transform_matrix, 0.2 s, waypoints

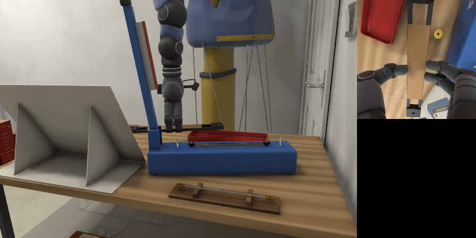R 163 -897 78, -1 2 -100, 58 -82 -2, 36, tips 0 -30 158, 15 28 159, -15 28 159. Base. Camera 693 -1597 356, -57 78 -27, 81 58 -4
matrix: 0.816 0.578 -0.012 0.163 0.578 -0.816 0.015 -0.897 -0.001 -0.020 -1.000 0.078; gripper: 0.036; thumb: 0.000 -0.030 0.158; index: 0.015 0.028 0.159; middle: -0.015 0.028 0.159
base: 0.000 0.000 0.000

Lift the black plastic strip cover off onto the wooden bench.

matrix: 0.826 0.563 -0.009 0.120 0.563 -0.826 0.009 -0.914 -0.002 -0.013 -1.000 0.048; gripper: 0.021; thumb: 0.000 -0.019 0.154; index: 0.015 0.019 0.156; middle: -0.015 0.020 0.157
